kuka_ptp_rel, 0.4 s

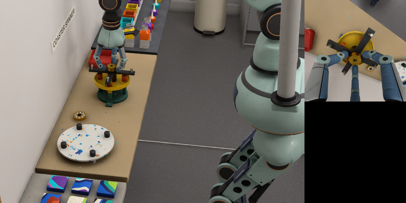R joints -13 33 97 -2 43 -85, 503 118 926, 1 1 -100, -15 99 1, 41, tips 0 -28 147, 25 14 147, -24 14 146. Torso joints 291. Base. Camera -41 1542 1840, 22 -79 -57, -96 -28 2

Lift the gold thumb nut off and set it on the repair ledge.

PTP_REL {A1 -0.13, A2 0.05, A3 -0.17, A4 -0.35, A5 0.38, A6 46.52}
GRIP(41.2)
